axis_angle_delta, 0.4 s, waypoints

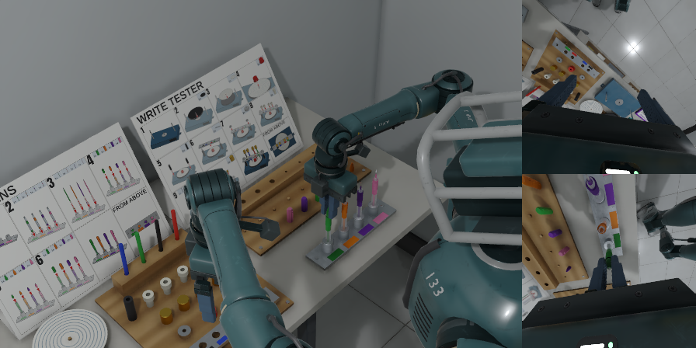R 360 -316 984, 0 0 -100, -88 47 0, 10. L 452 110 1203, 0 0 -100, 0 100 0, 110. Base. Camera 144 819 2134, 23 -71 -67, -96 -27 -4

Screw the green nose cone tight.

right position: 0.0 0.0 0.0; gripper: 2.5
left position: 0.0 0.0 0.0
base: 0.0 0.0 0.0
